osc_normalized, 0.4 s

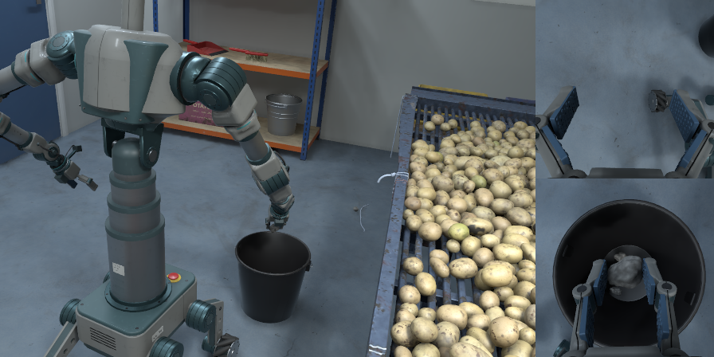R 576 -195 394, 49 29 -82, 51 -86 0, 39. L 272 456 506, 55 -18 -82, -3 -98 19, 96. Base. Camera -921 -782 1363, 83 35 -43, 42 -90 7

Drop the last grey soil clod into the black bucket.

[0.004, -0.009, -0.005, 0.000, 0.000, 0.000, 0.38, 0.000, 0.000, 0.000, 0.000, 0.000, 0.000, -1.00, 0.000, 0.000, 0.000]
